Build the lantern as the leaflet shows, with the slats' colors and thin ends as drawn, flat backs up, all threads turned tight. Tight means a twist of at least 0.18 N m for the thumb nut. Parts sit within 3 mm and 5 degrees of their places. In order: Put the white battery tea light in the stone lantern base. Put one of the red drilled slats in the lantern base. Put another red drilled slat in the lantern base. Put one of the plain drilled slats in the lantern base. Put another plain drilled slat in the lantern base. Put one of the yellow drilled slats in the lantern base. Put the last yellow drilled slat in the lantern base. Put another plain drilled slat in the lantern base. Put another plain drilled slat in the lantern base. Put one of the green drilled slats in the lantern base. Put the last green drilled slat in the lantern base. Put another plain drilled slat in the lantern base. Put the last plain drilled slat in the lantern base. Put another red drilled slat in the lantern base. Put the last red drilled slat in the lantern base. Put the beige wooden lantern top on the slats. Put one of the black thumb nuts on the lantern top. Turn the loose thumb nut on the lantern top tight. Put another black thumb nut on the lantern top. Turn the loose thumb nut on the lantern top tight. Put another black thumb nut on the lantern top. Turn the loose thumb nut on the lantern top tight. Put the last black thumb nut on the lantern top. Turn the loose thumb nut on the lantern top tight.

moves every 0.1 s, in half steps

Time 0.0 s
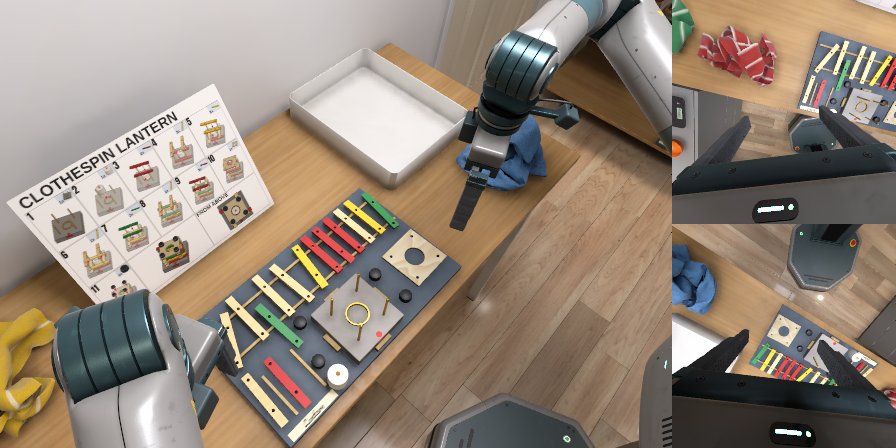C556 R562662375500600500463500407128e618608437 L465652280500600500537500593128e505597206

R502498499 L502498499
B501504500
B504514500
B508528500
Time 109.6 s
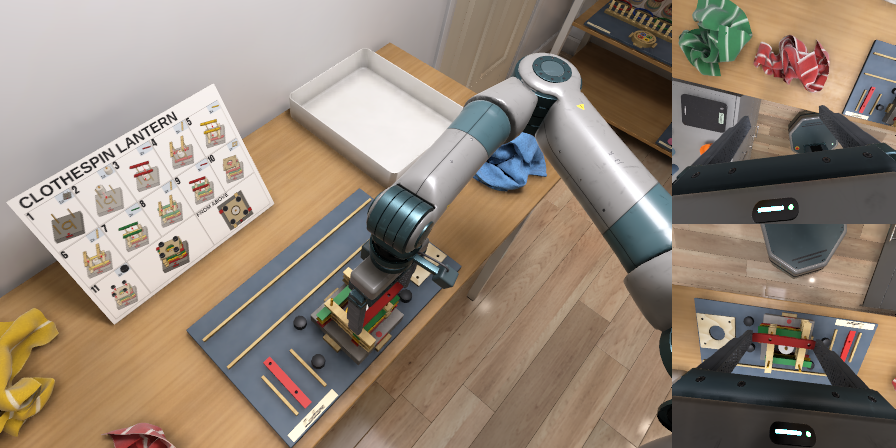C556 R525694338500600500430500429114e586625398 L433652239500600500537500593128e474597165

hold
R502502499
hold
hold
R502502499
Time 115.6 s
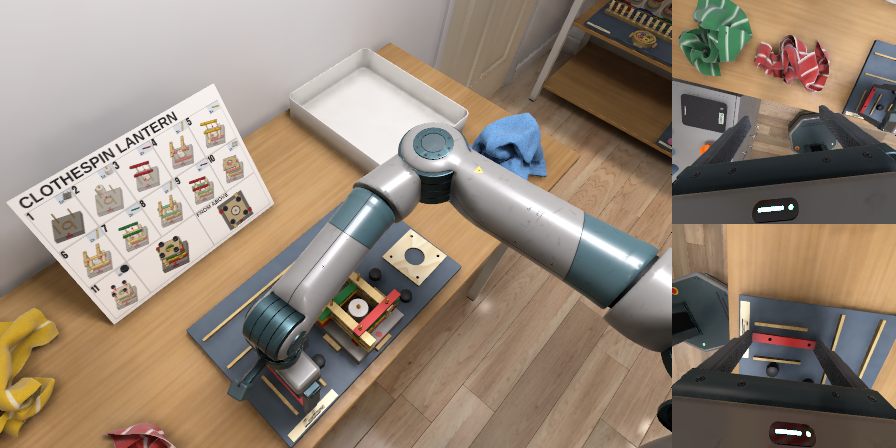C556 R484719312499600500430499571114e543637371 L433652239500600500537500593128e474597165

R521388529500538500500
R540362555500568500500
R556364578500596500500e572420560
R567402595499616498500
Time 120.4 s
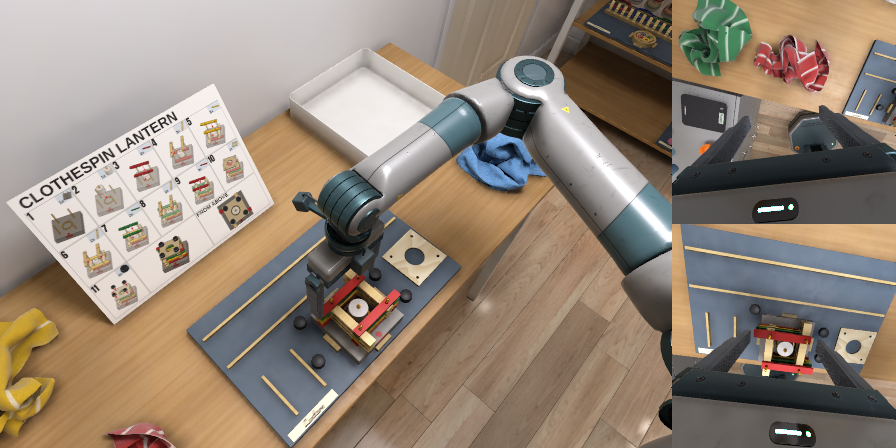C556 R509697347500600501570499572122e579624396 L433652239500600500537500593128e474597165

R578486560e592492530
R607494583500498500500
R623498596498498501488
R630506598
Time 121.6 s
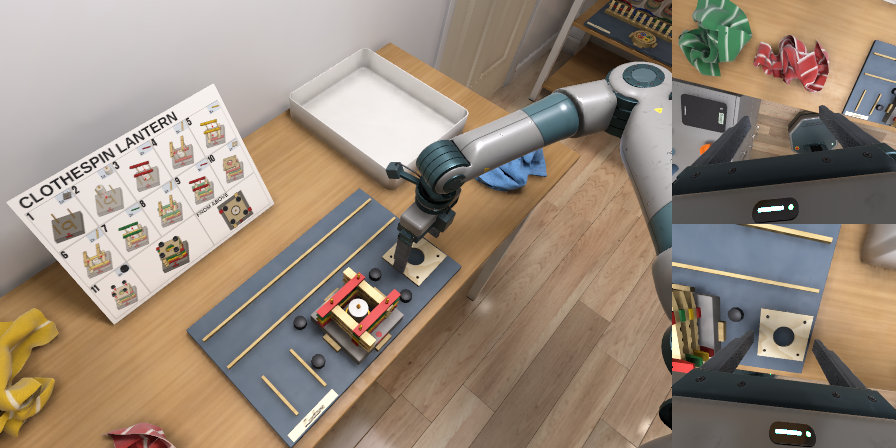C556 R549715379500600499568500573110e629631403 L433652240500600500537500593128e474597165

R500506497
hold
hold
hold
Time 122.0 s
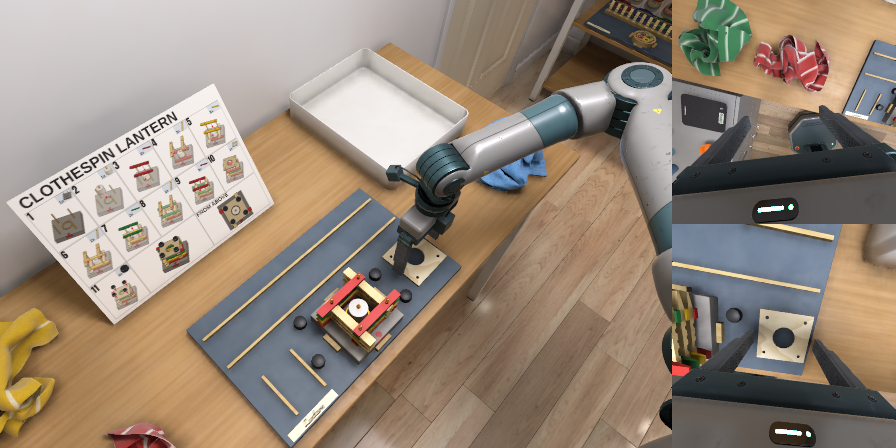C556 R549717379500600500568500573110e629631403 L433652239500600500537500593128e474597165

R500506497
R502514496
R502522496
R502522499501500502500
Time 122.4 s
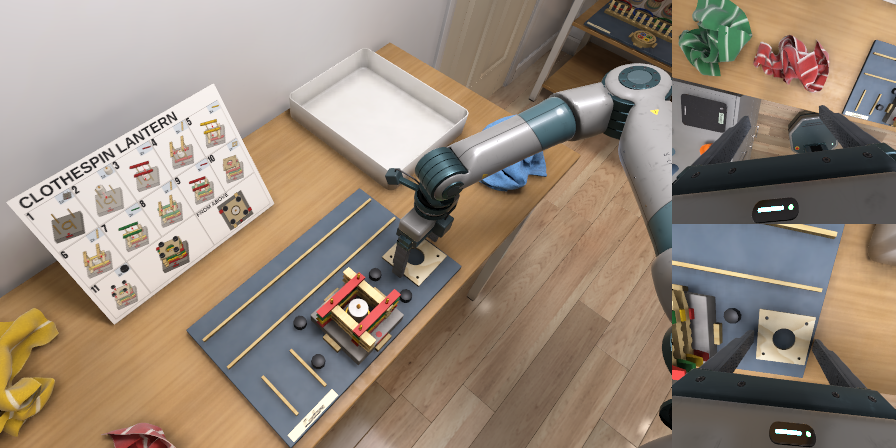C556 R549720378500600500568500573110e629632403 L433652239500600500537500593128e474597165

R502516499
R502508499501500502460
R502502496500500500460
R500500497500500500460
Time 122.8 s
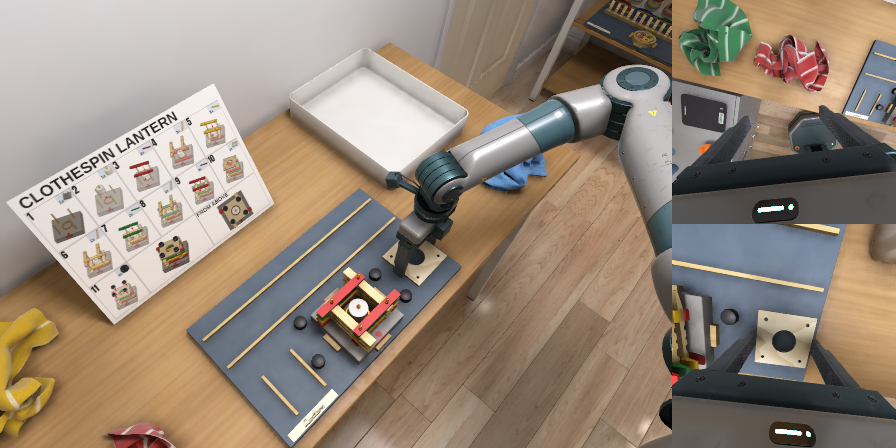C556 R549721378500600500568500573099e628633403 L433652239500600500537500593128e474597165

R500500497500500500490
R500496497500500500490
R500482497500500500490
R496458493
R480412475
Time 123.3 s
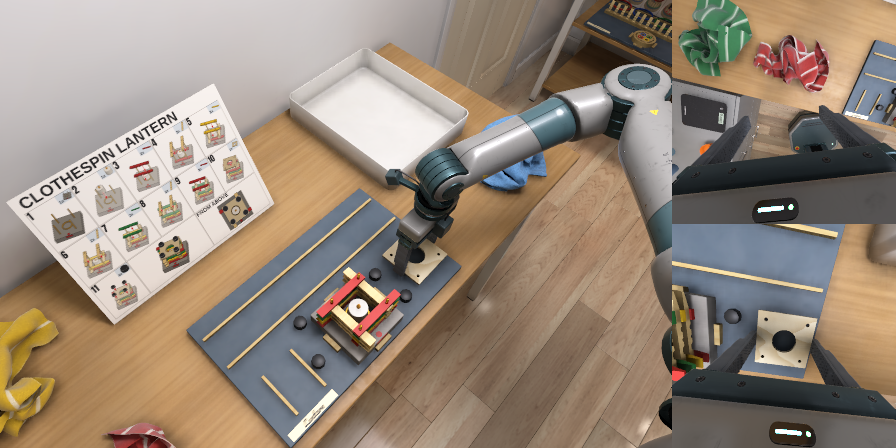C556 R549718378500600500568500573099e629632403 L433652240500600500537500593128e474597165

R458372449500502500500
R430360418e400458502
R408374391e361454498
R394416377e332460488
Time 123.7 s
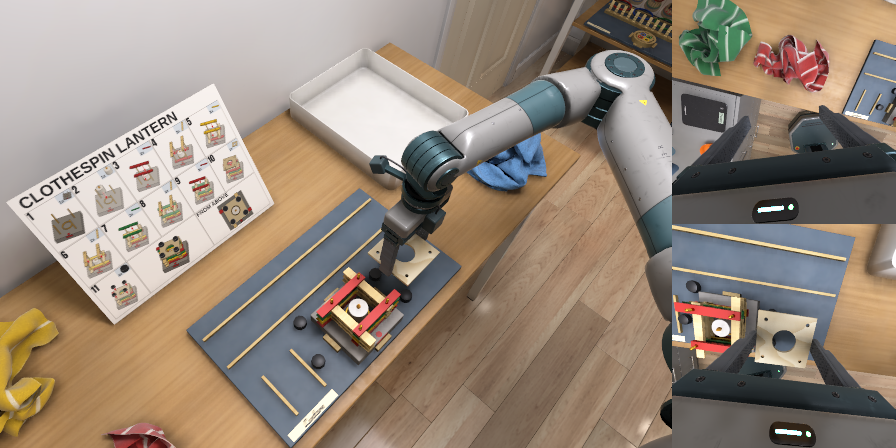C556 R537696365499600500569500572099e616626403 L433652239500600500537500593128e474597165

R392456374500502500500e328468476
R401486382500502500500
R413496398
R440500427
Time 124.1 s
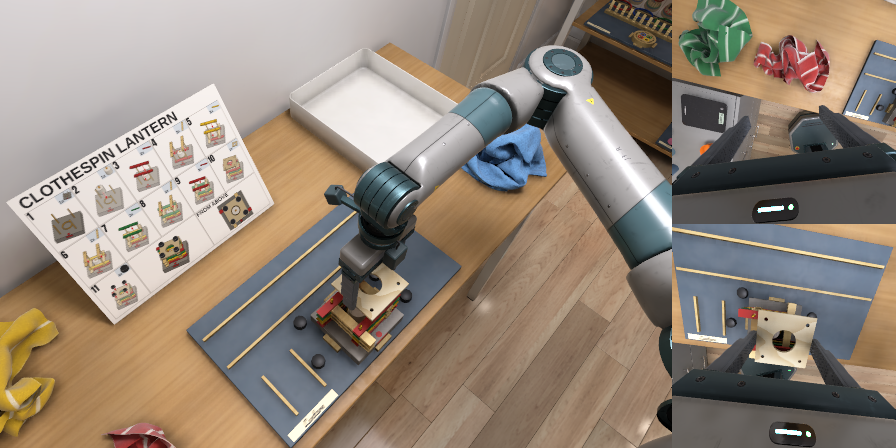C556 R520693346500600501570499572099e589622399 L433652239500600500537500593128e474597165

R467504457
R488508482
R498508494
R502506499
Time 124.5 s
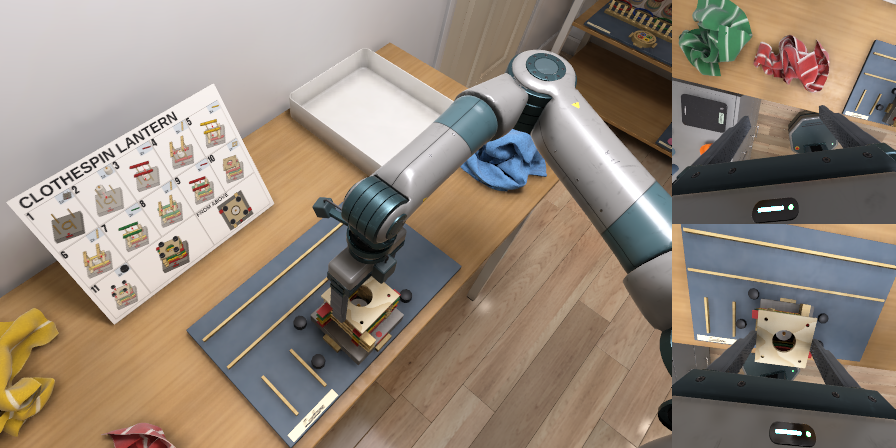C556 R517695342500600500570500572099e582622396 L433652239500600500537500593128e474597165

R502504499
hold
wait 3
R503500500
R503502500
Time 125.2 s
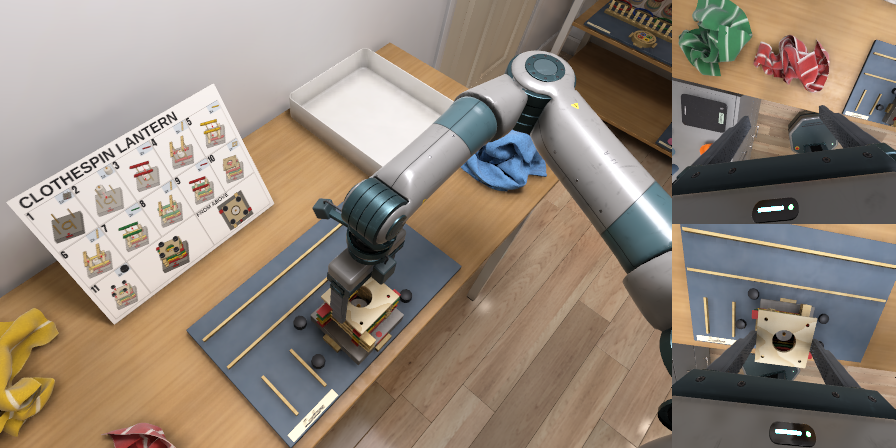C556 R517695342500600500570500572099e582623396 L433652239500600500537500593128e474597165

R502508499
R502512499
R503522497
R502526499
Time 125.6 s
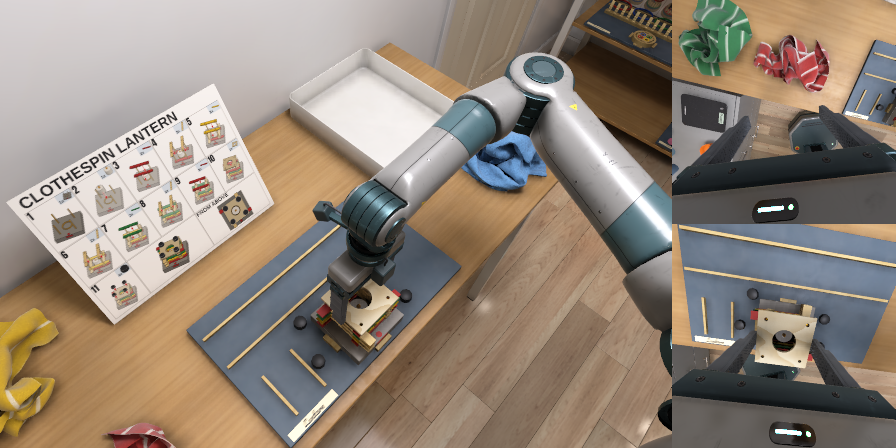C556 R517698342500600500570500572099e582624397 L433652239500600500537500593128e474597165

R502524499
hold
hold
hold
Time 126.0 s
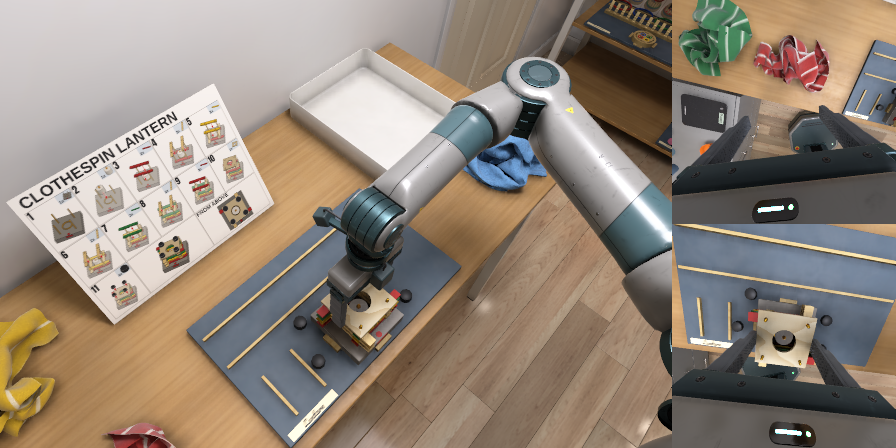C556 R517701342500600500570500572099e582626397 L433652239500600500537500593128e474597165

hold
R503498497500502500513
hold
hold
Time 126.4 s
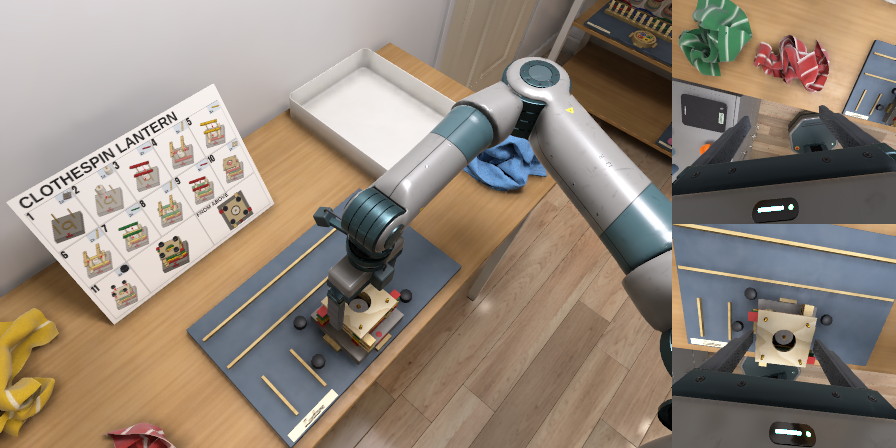C556 R517701342500600500570500571112e582626397 L433652239500600500537500593128e474597165

hold
R503488500500498500500
R503470500
R512460505500484500500
R529464513500460500500
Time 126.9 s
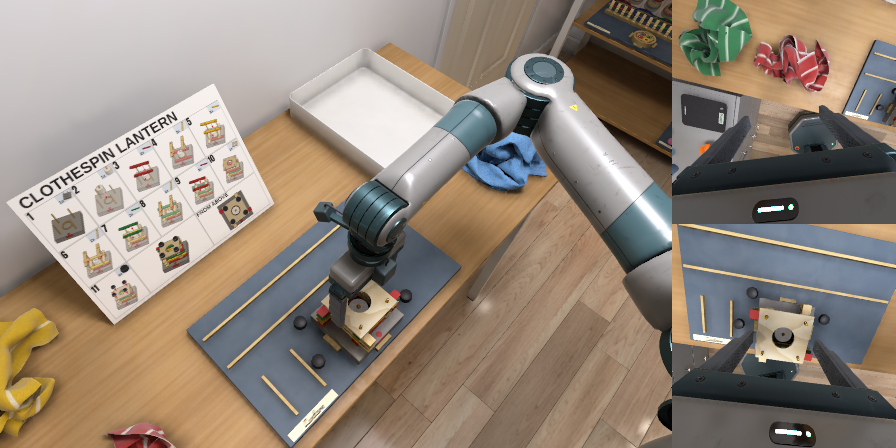C556 R518697343500600500567500575112e583624397 L433652239500600500537500593128e474597165

R550478523500428500500e552488517
R573490533500400500500
R587498540500380500460
R591502542500374500460
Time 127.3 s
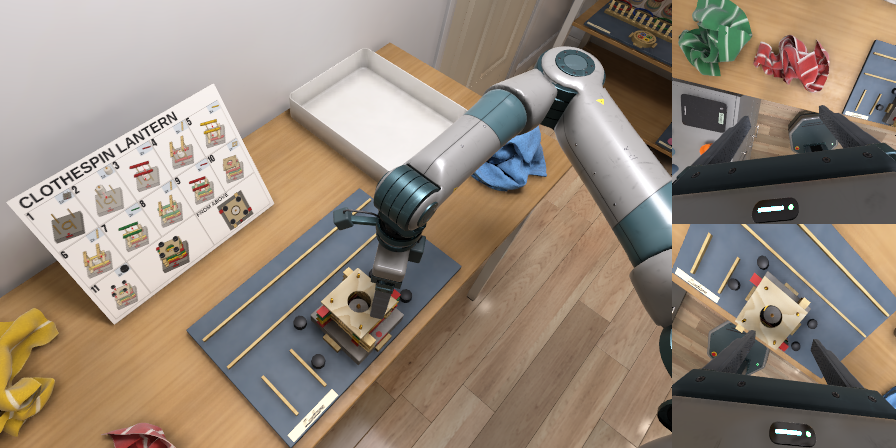C556 R528695347499600500524500597105e595623400 L433652239500600500537500593128e474597165

R584518540500380500460
R573548533500396500462e583524512
R554578525502422499500
R534598513500452497500
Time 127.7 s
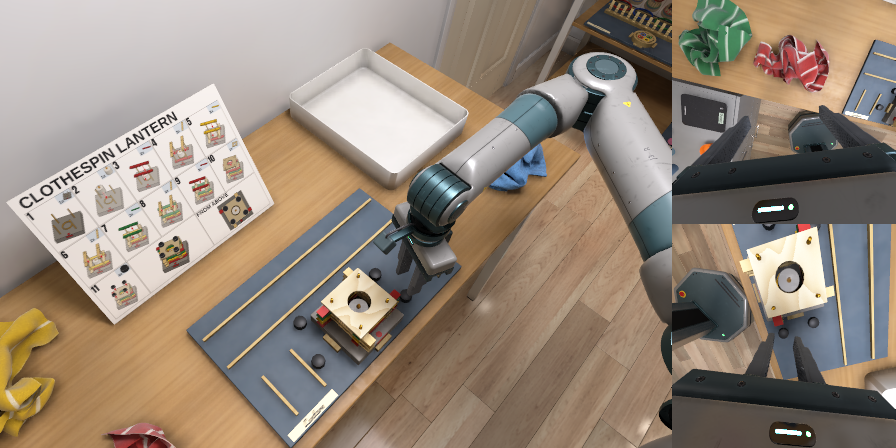C556 R541704354499600500459500591036e610627403 L433652239500600500537500593128e474597165

R515592506
R506568501
R502538499
R500516497
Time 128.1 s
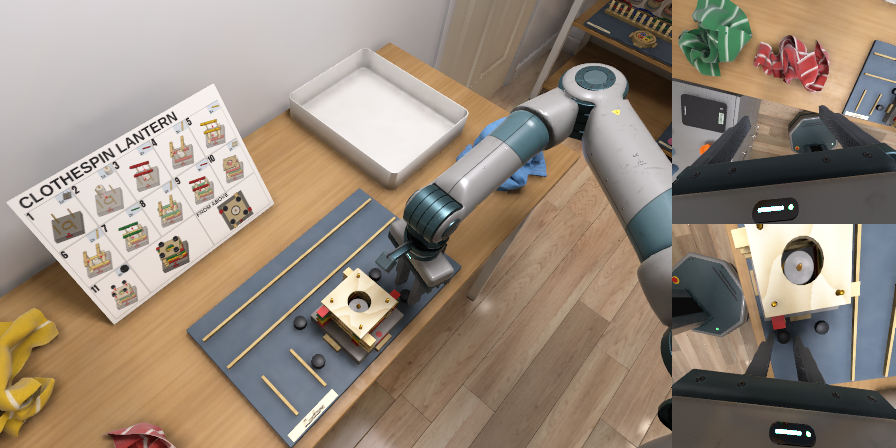C556 R542715355501600500453501589036e611632403 L433652239500600500537500593128e474597165

hold
hold
hold
R503508497
R502518496
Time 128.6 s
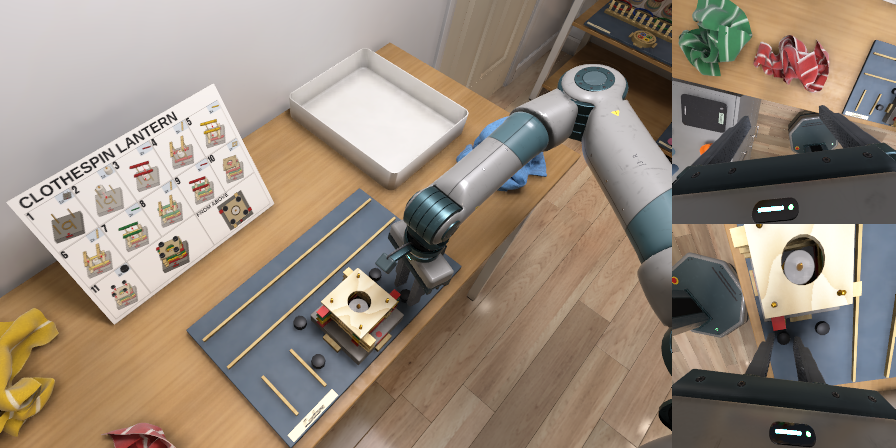C556 R542716355500600500454500589036e611633403 L433652239500600500537500593128e474597165

R503526497
R500524497
R502518499
R502510499501500502464
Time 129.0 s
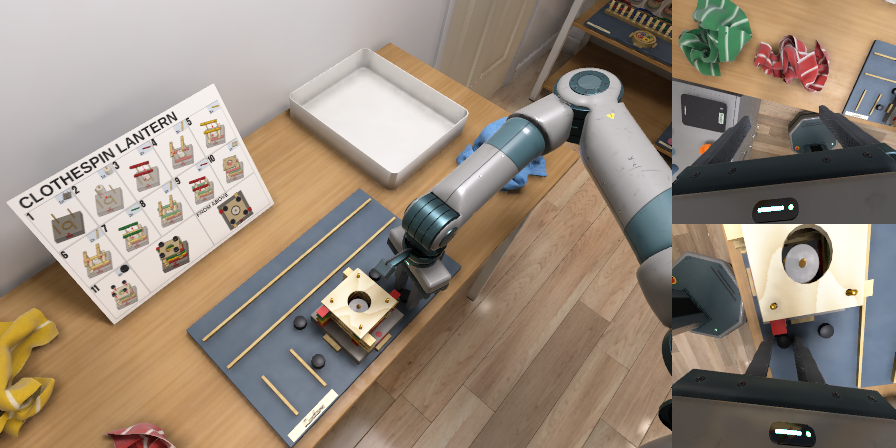C556 R542720354500600500454500589036e610635403 L433652239500600500537500593128e474597165

R502504499
hold
hold
hold
R502490499
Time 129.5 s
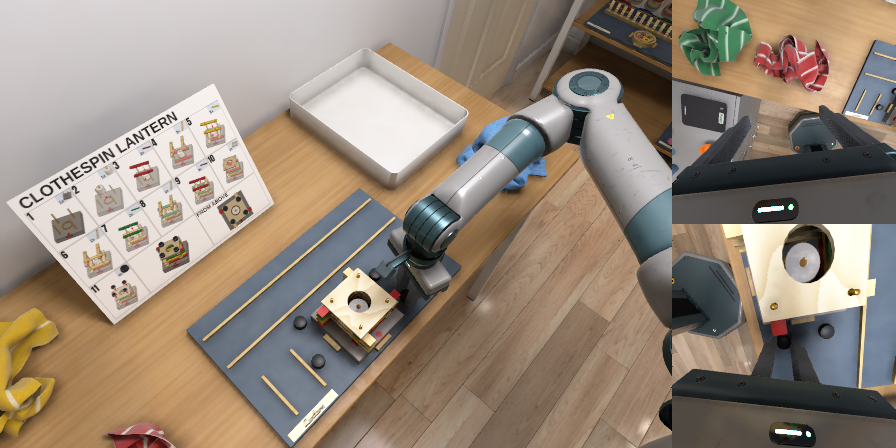C556 R542721354500600500454500589025e610635403 L433652239500600500537500593128e474597165

R502472499500496500500
R499426496500480500500e501466502 Le498502504
R496386493500460500500e498450501 Le498502504
R491362486500428500500
